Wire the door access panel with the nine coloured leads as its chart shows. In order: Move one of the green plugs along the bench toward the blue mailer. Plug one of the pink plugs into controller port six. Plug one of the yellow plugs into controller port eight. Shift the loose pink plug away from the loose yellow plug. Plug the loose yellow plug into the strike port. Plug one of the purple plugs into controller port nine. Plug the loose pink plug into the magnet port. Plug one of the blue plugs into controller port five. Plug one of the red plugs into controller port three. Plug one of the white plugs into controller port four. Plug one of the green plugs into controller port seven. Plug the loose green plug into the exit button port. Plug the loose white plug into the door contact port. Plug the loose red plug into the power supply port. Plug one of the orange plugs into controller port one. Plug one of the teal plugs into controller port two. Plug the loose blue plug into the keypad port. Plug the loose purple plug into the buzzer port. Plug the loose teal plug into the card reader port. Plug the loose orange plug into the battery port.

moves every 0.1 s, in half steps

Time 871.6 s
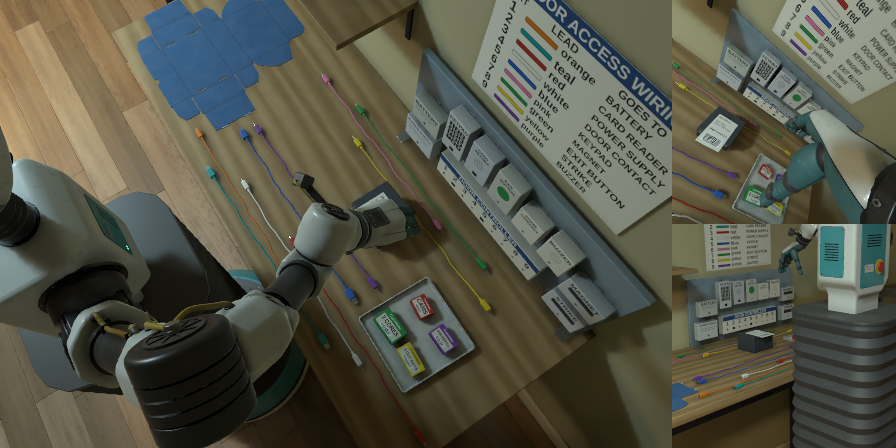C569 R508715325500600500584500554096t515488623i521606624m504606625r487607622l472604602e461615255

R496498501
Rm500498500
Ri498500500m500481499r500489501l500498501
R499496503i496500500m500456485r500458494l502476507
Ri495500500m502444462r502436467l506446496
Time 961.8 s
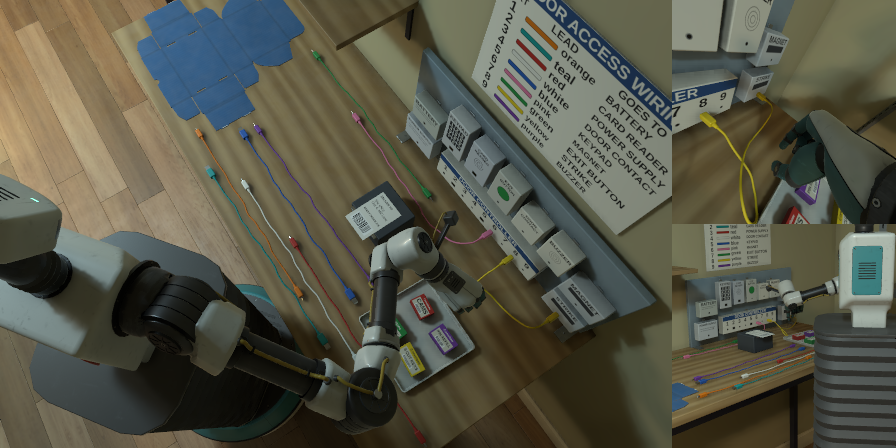C569 R560778311526597499575479438010t515529624i515565626m506543574r490540566l479539559e499724253

R438496528467458526500
R437496526467456526500
R437496524467454521500
R435498521469454519500
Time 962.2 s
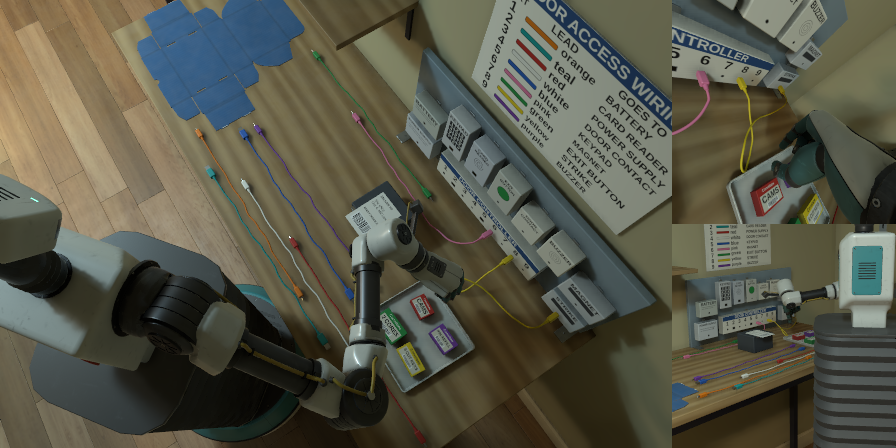C569 R547778315513597482593481469010t515529624i515565626m506543574r490540566l479539559e496731253

R433498520468452517500
R429496521469450514500
R422498521470448512500
R418496521471448509500
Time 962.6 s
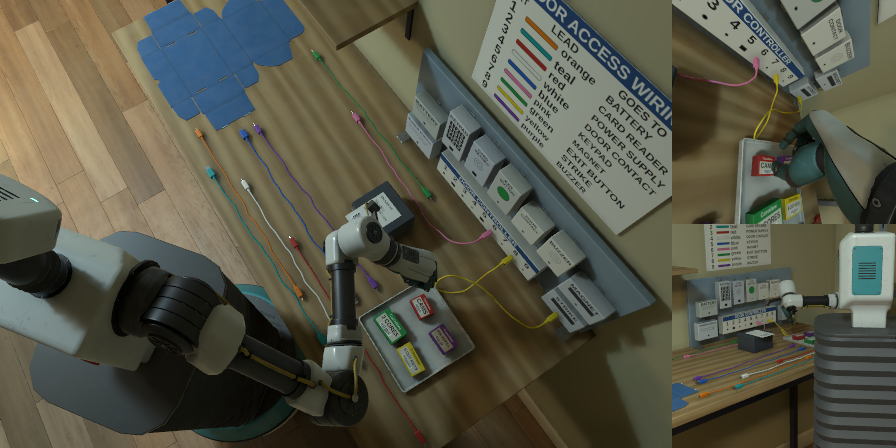C569 R532778318514593466599488507010t515529624i515565626m506543574r490540566l479539559e487743254

R414498520472448506500
R408504523473446502500
R408514523474450499500
R420532520473458497500
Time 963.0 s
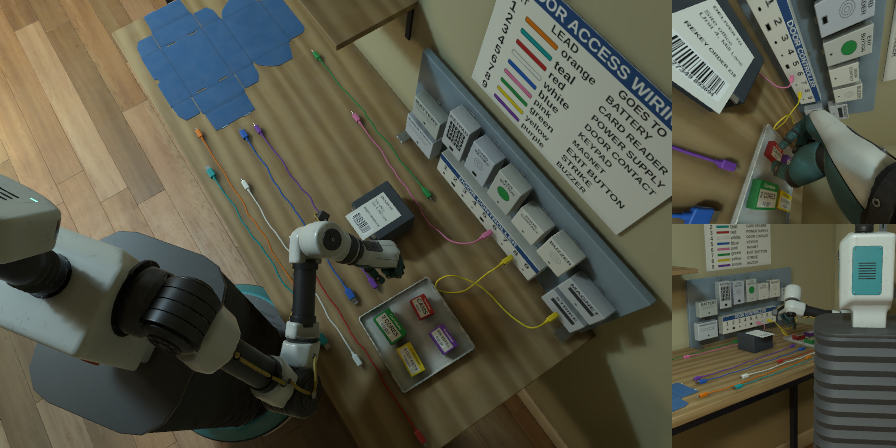C569 R515779322527586457591493542010t515529624i515565626m506543574r490540566l479539559e465762259

R438546517473468496500
R458552512475476497500
R475546507480484497500
R486536503487490499500
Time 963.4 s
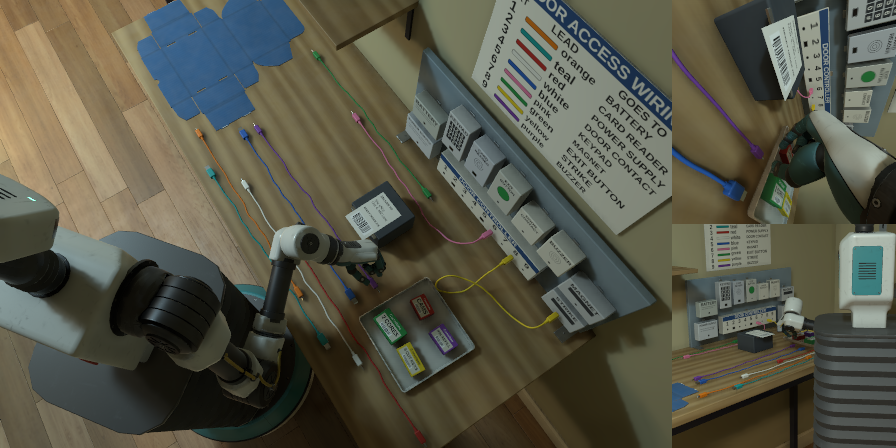C569 R508789324536578448583499556010t515529624i515565626m506543574r490540566l479539559e442771264

R493522503493494498500
R494508502
hold
hold
R499498503
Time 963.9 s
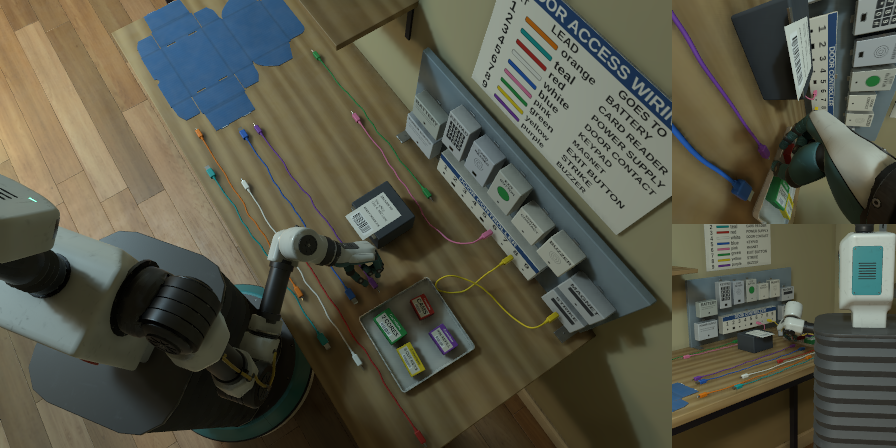C569 R507791324537577448582500558010t515529624i515565626m506543574r490540566l479539559e439771264

hold
R499504503
R499512503
R499520503499500503500
R500524504
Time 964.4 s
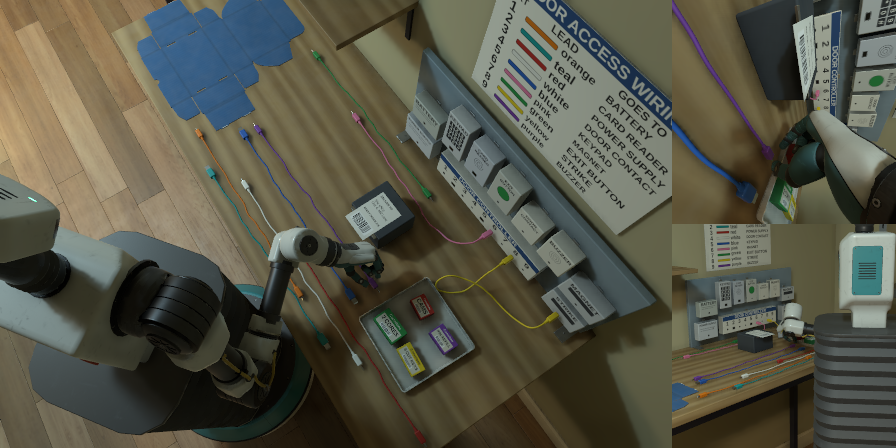C569 R507794324537577447582500557010t515529624i515565626m506543574r490540566l479539559e439771264

R500522504
R499518503
R498512501
R498508501
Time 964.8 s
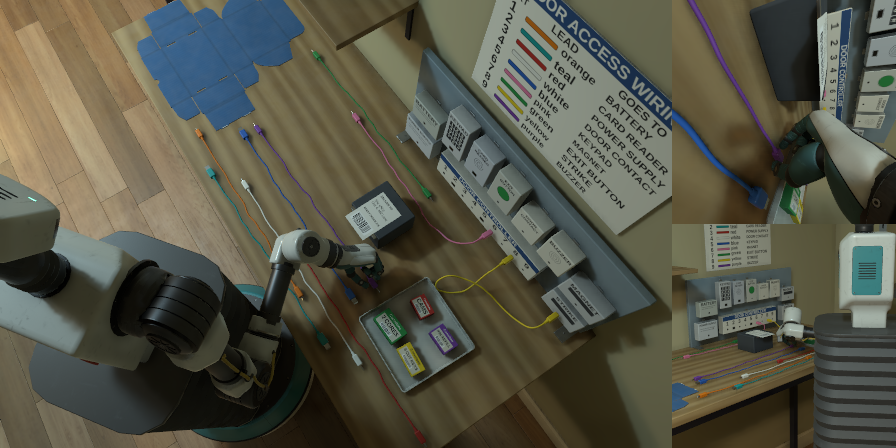C569 R507798324536577447582501558010t515529624i515565626m506543574r490540566l479539559e438771264

R498504501
hold
hold
Rt500504500i501494500
hold
